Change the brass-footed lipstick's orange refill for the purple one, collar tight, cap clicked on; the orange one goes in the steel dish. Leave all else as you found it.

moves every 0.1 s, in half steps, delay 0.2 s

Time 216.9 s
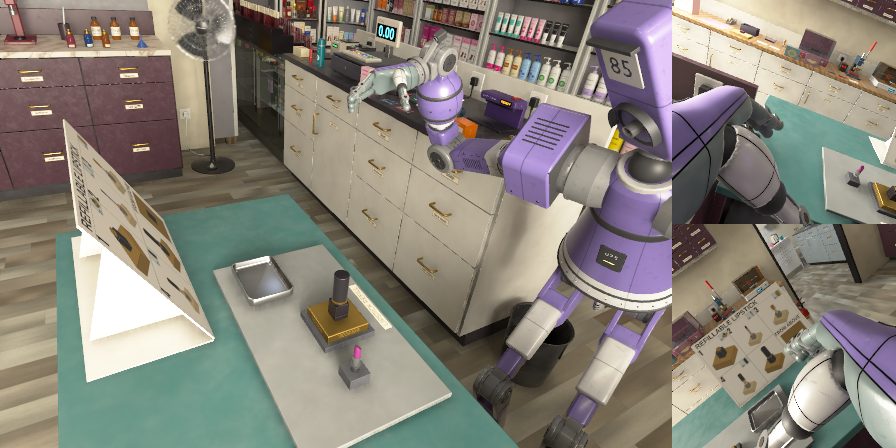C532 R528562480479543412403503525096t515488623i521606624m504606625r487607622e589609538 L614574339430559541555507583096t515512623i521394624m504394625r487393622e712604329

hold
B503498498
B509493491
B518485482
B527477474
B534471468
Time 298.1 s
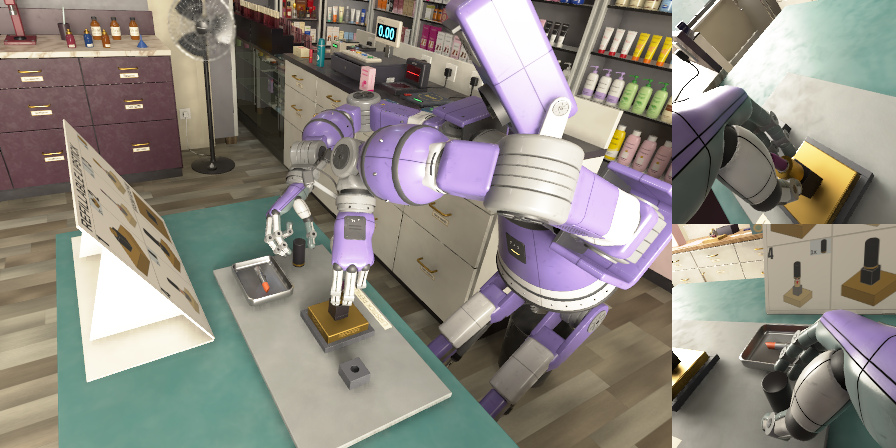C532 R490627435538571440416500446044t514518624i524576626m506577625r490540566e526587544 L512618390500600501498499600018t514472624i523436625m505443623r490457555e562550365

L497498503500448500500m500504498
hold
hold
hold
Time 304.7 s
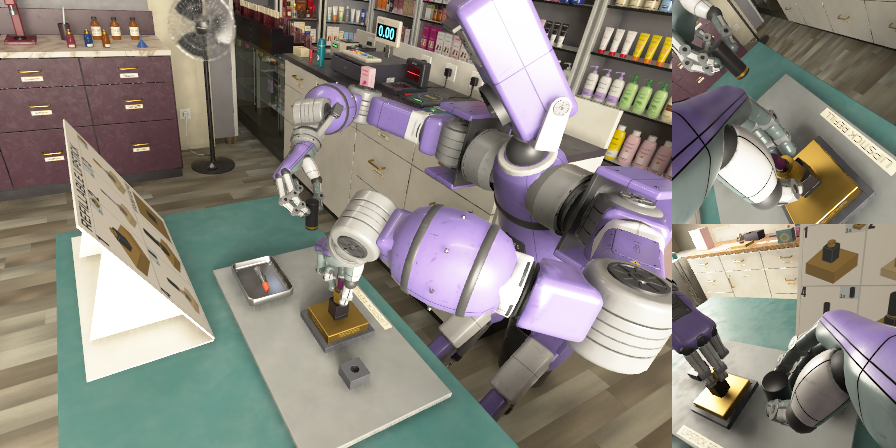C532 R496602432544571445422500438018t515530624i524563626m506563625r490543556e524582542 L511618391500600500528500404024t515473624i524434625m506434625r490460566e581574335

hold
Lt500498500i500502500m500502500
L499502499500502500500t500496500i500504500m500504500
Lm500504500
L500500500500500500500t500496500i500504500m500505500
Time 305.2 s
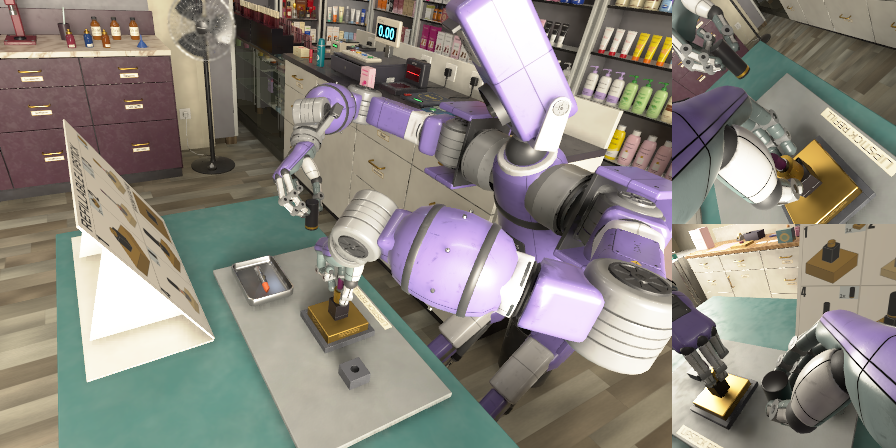C532 R496602432544571445422500438018t515530624i524563626m506563625r490543556e524582542 L511618391500600500529500404023t515472624i524434625m506434625r490460566e581573335

Lt500497500i500504500m500504500
L500500500500506500500t500501500i500504500m500499500
L500500500500544500500t501492498i499502499m500504498
L500502500500584500500t502477492i498509497m499511495r500500498e438516543
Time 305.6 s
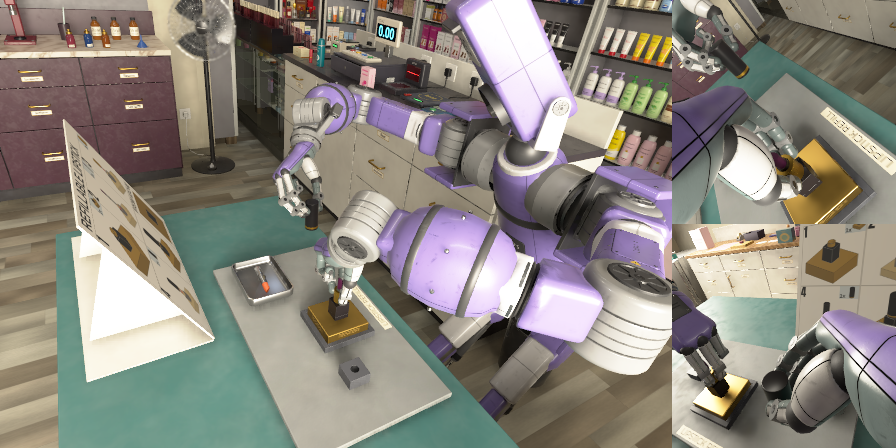C532 R496602432544571445422500438018t515530624i524563626m506563625r490543556e524582542 L511618391500600500528500404016t515469624i524438625m506439626r490460566e581574335

L499500501500606500500t503473490i497512495m499513494r500500497
L499500501500610500500t503472488i497514494m499514493
Rt502525491 L501500501500608500500t503470486i497516493m500515492r500500497e425496581
L501500501499602499500t503468484i498517493m500516492r500500497
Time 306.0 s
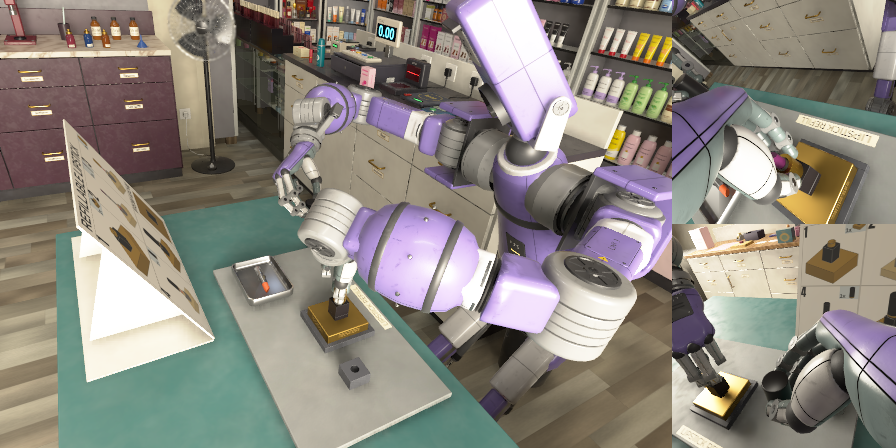C532 R496602432544571445422500438018t515530624i524563626m506563625r490543556e524582542 L511618390500600500478500402012t516467624i524439625m506440625r490460564e570576343

L501498501499564499500
Lt503469485i497515494r500500497
L503498500497504500500t502470487i496514495m498515493
Lt502472488i497513495m498514493r500499497
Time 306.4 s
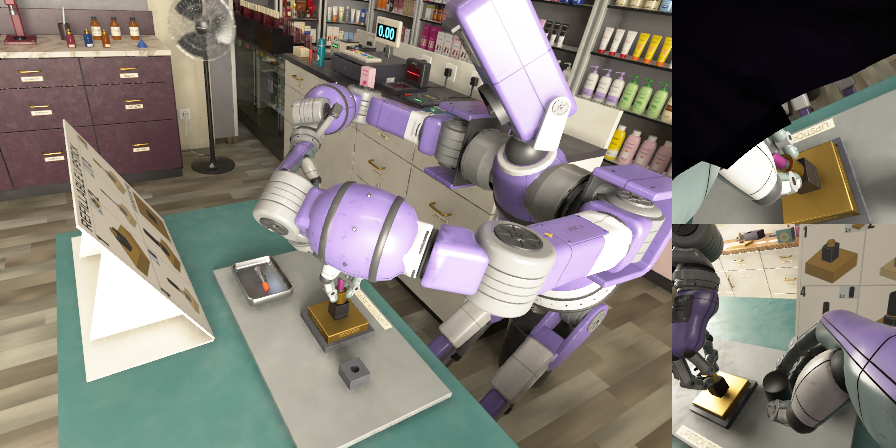C532 R496603432544571445422500438018t514530624i524563625m506563625r490543556e524582542 L511618391500600501423501436012t516467624i525440625m507440625r490460560e558576357

Lt502479492i498509497m499510495
Lt501493498i500503499m501503499r500500501
Lt501500500i500499500m501499500
Lt501501500i500499500m501498500
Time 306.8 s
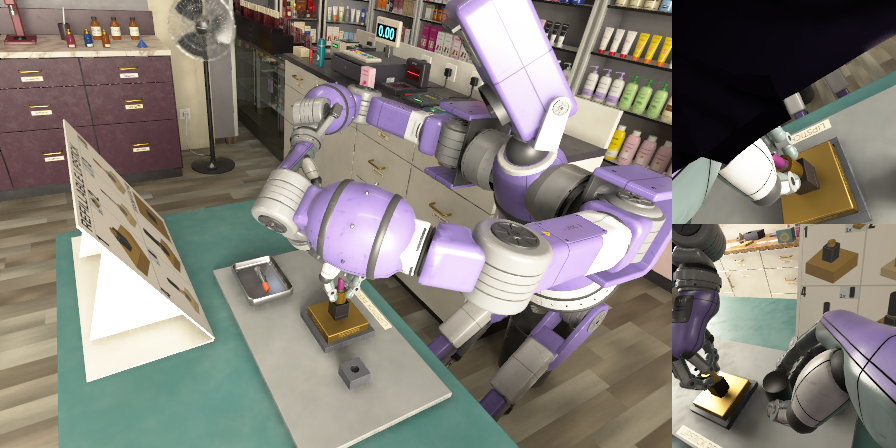C532 R496602432544571445422500438018t514530624i524563625m506563625r490543556e524582542 L511618390500600500422501438012t515467624i524440625m506440625r490459557e558576358

Lt500501500i500498500m500498500
Lt500501500i500497500m500498500
L500500500500492500500t500502499i500496500m500497500
L499500499500456500500t500502499i500499500
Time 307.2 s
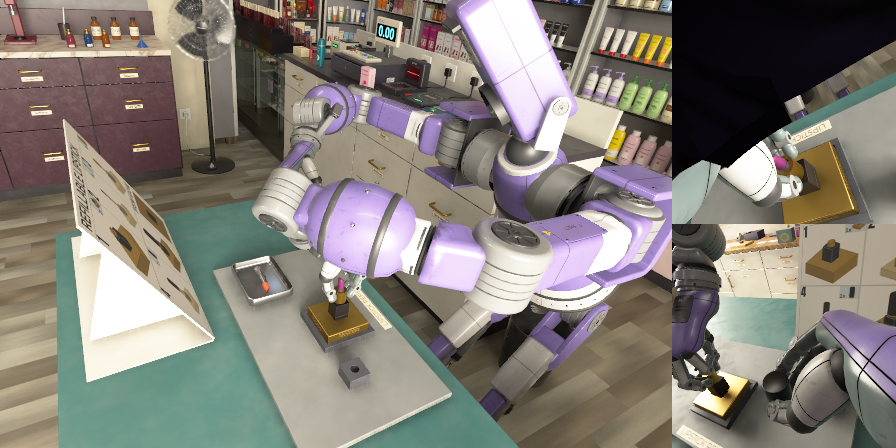C532 R496602432544571445422500438018t514530624i524563625m506563625r490543556e524582542 L511618391500600500422500438017t515470624i524438625m507438625r490459559e558576358

L499502499500416500500e548500436
L501500499500396500500t500501500i500499500m500499500r500500503
Rt504524491m500491496 L501498499501390501500t500501501r500500505
L500498500501392501500m499499500r500500505e584492427
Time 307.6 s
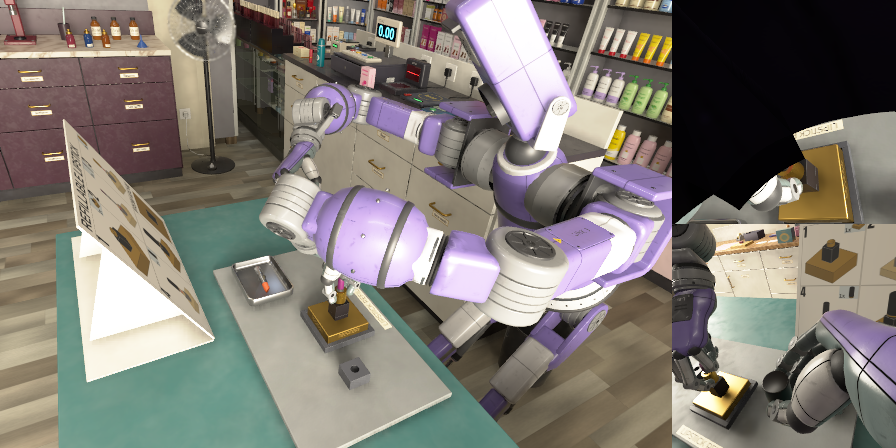C532 R496603432544571445422500438018t514530624i524563625m506563625r490543556e524582542 L511618391500600499444500417022t515472623i524436625m507435625r490459559e562576351

L500500500501398501500r500500504
L501498501501432501500
hold
hold
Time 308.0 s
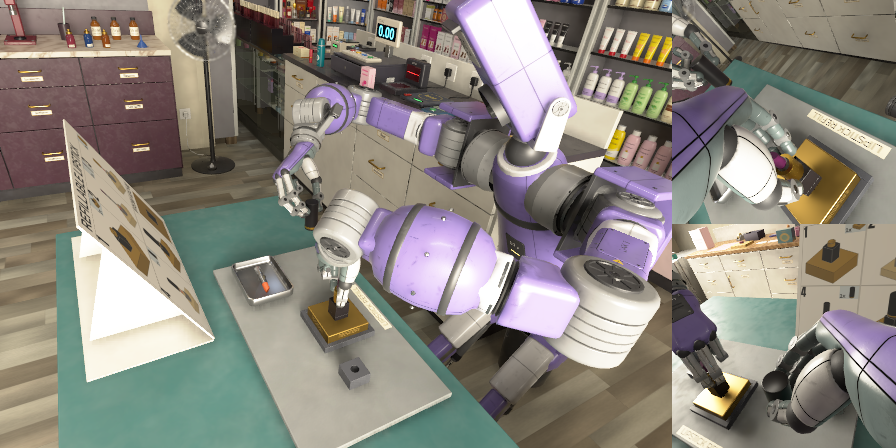C532 R496602432544571445422500438018t515530624i524563625m506563625r490543556e524582542 L511618390500600499517499401024t515473624i524434625m506434625r490460565e578575337

hold
Lt500497500i500501500m500502500
Lt500495500i500503500m500505500
Lt500495500
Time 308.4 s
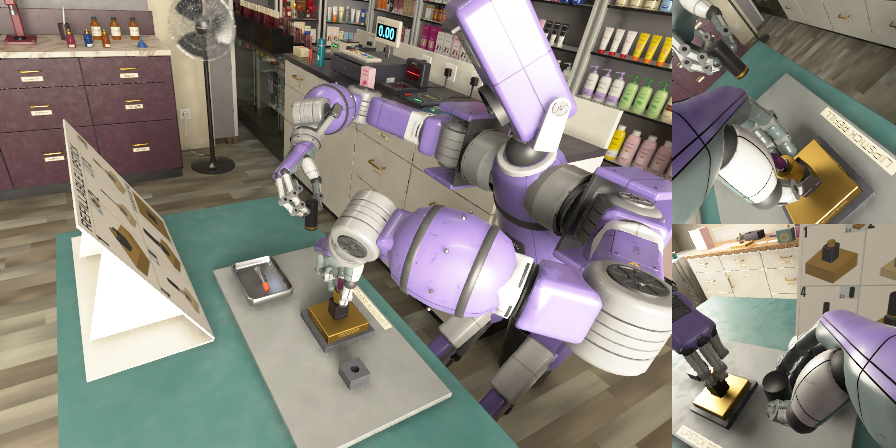C532 R496602432544571445422500438018t515530624i524563625m506563625r490543556e524582542 L511618391500600500528500404024t515473624i524434625m506434625r490460566e581574335

Lt500496500i500504500m500505500
Lt500501500i500504500m500504500
L500500500500506500500m501500500
L499502499500542500500t501492498i499502499m500503498e467506521
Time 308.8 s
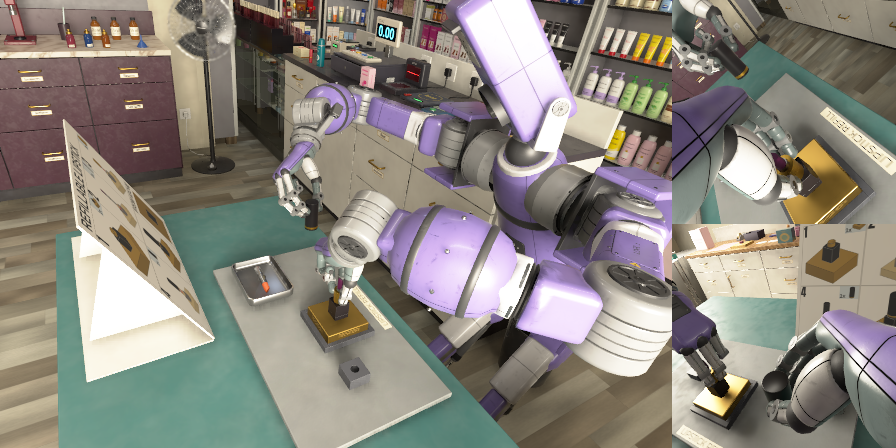C532 R496602432544571445422500438018t515530624i524563625m506563625r490543556e524582542 L511618391500600500528500404016t515470625i524438625m506439626r490460566e581574335

L499502499500582500500t502476492i498508497m499510495r500500498
L500500500500604500500t504466485i497515494m499516492r500500497
L501500501500610500500t504463482i497519492m499519491e421502574
L501500501499608499500t504465483m499518491r500500497
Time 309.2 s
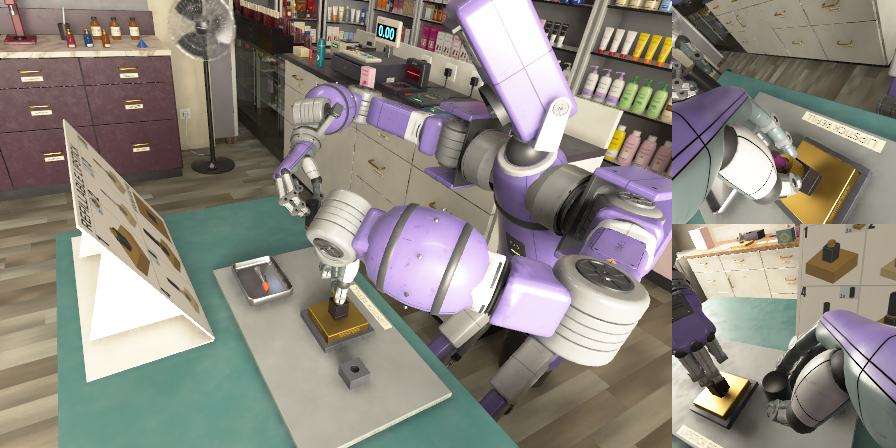C532 R496602432544571445422500438018t515530624i524563625m506563625r490543556e524582542 L511618390499600500489500401013t516467624i524439625m506440625r490460565e575576339

L501498501499602499500t503466483i497518493r500500497
Rt504525491i497484494 L501498501499566499500t503468485i497516494m500516492
L501498501499526499500t503470486i497515494m502513493r500500497
Lt502472488i497515494m502510495
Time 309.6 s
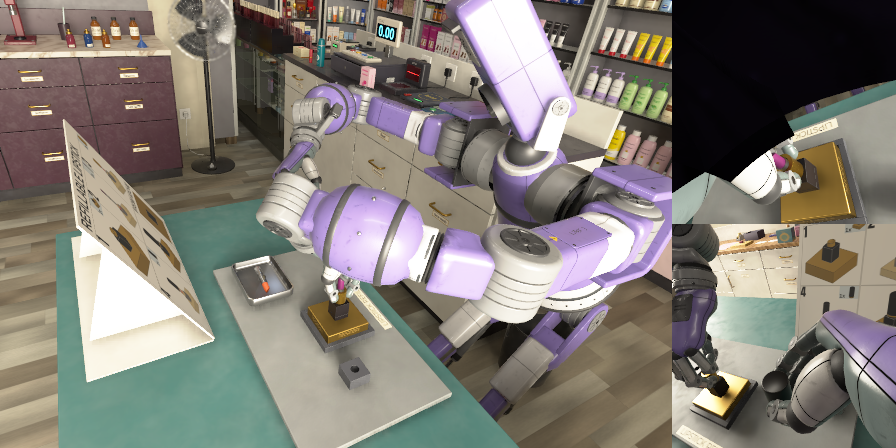C532 R496603432544571445422500438018t515530624i524563625m506563625r490543556e524582542 L511618390500600501425500434010t515466624i524439625m503443624r490460561e560577355

Lt502474489i497514495m502509495r500499497
Lt501481493i498510497m501507497
L504500498497500500500t500493498i499503499m500503499r500500501
Lt500501500i500500499m499500500
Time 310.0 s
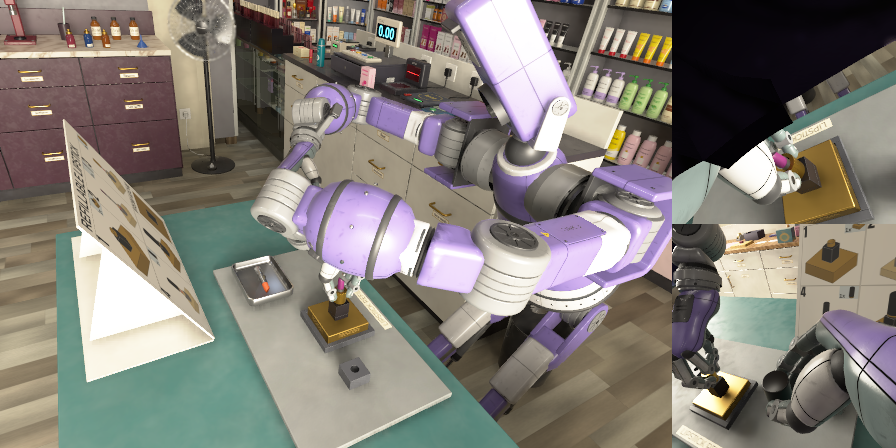C532 R496603432544571445422500438018t515530624i523563625m506563625r490543556e524582542 L511618391500600501422501438011t515466624i524439625m505442624r490459557e558577358

Li500499500m499499500
Lt501500499i500497500m500498499
Lt501501499i500497500m500498499
L500500500500492500500t501503500i500496500m500496500
